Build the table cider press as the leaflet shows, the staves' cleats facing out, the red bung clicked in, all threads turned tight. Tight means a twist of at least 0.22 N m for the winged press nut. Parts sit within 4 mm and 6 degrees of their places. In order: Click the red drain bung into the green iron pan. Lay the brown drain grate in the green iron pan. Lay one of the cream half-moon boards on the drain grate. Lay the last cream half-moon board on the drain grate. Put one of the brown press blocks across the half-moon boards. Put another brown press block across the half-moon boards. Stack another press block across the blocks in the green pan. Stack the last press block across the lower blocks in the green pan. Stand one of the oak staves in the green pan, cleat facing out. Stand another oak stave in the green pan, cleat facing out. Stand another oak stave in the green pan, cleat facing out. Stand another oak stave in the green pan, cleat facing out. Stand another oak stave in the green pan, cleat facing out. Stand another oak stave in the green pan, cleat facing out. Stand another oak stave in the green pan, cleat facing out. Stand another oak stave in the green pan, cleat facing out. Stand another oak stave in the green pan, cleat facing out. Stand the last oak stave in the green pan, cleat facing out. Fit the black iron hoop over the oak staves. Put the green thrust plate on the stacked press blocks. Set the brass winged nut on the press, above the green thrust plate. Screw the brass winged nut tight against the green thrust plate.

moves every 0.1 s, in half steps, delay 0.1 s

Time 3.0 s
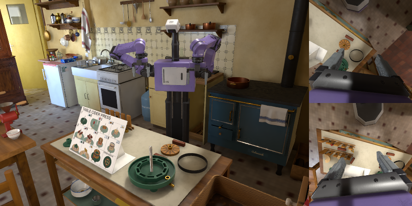C521 R471600643500600500598500479094e418565705 L559599577500600500598500478094e599546650

B542500499
B552500500
B557500500
B553500500
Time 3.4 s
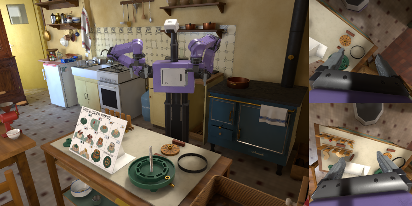C521 R467600630500600499598500478094e415565692 L555598563500600499597500478094e596546636

B544500500
B529500500
L502492513
B502500495
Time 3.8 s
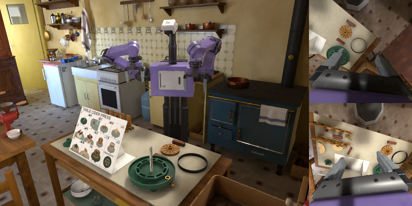C521 R462601610500600500598500478094e410565673 L550599543500600500597500478094e591546617

B498500488
B499500478
B500500470
R495502496 B501500461
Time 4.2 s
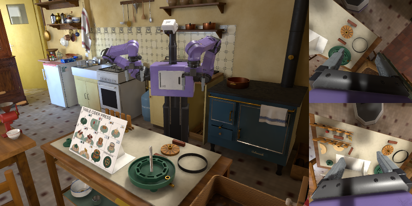C521 R460600615500600500597500474094e410565680 L545598545500600500597500474094e588546615

L495502496 B500500453
B500500446
B500500440
B500500434
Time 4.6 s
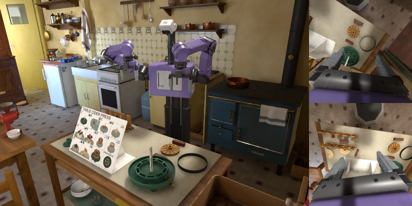C521 R450600625500600500592500461094e410565699 L524599544500600500592500461094e576546608

R497500501 L498500499 B500500428
L498500499 B500500423
R499500502 B500500420
B500500417
